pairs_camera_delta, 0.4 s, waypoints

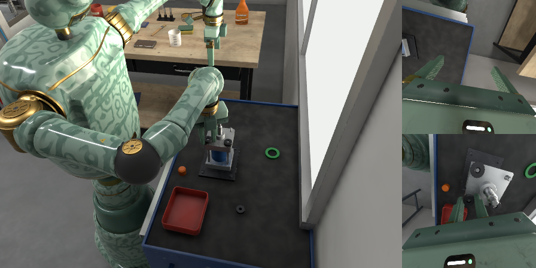R 21 14 903, 5 70 71, 97 -21 14, 24. L 49 -299 1101, 5 70 71, 22 -70 68, 110. Base. Camera 795, -5 -70 -71

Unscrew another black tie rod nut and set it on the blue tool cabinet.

R: position x=+0 y=+0 z=+0 rotation rx=-2.9 ry=-40.3 rz=-40.5 grip=-10 | L: position x=+0 y=+0 z=+0 | base forward=+0 left=+0 turn_left=+0.0
